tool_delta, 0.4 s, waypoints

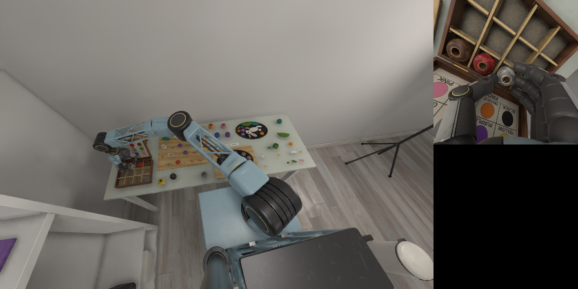R -613 931 435, 0 100 -1, -78 -1 -63, 31, tips 0 -27 176, 30 24 177, 0 28 179, -30 22 177. Base. Head -12 57. Camera 987, 0 84 54, 100 0 0

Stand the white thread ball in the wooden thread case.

R501500500500500500497t500501500i500500500m500500501r500500500 B500500500
